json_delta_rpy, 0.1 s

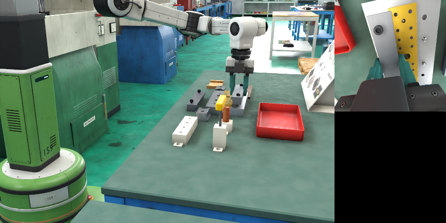R 788 39 60, 0 0 -100, -100 -2 0, 35. Base. Camera 911 -1238 398, -28 91 -31, 96 29 -1

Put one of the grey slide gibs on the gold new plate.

{"arm": {"position": {"x": 0.0, "y": -0.5, "z": -2.3}, "grip": 0.00}}
